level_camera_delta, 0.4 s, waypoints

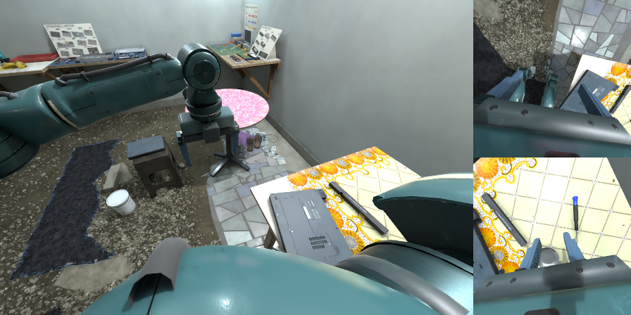R 622 405 229, 1 96 30, 100 -2 3, 44. L -64 292 301, 0 100 0, 94 0 34, 110. Base. Head -20 45. Camera 570, 0 71 71, 100 0 0

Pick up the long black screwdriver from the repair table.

R580575495514515501500 L500500500 B500500500
